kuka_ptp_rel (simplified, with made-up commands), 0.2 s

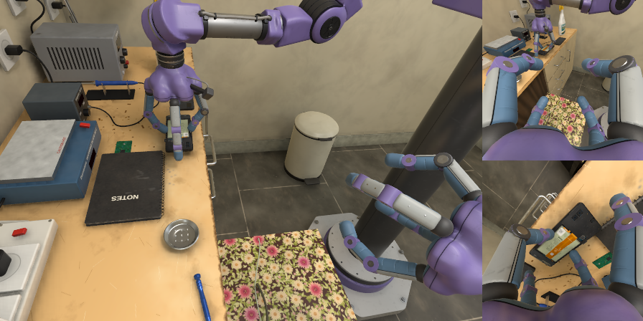R joints 37 13 58 50 -119 56, 684 -390 792, 0 0 -100, 93 -38 0, 51, tips 0 -36 179, 117 0 177, 0 35 179, -124 0 174. L joints 14 13 87 125 -114 93, 555 97 939, 0 -96 -28, -71 -20 68, 105, tips 0 63 179, 63 0 179, 0 -62 179, -62 0 179. Camera 903 209 1264, -44 -58 -68, -84 54 8

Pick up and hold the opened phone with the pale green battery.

R: PTP_REL {A1 -1.61, A2 0.58, A3 4.64, A4 5.03, A5 -4.59, A6 3.05}
R: GRIP(36.7)
L: GRIP(105.2)
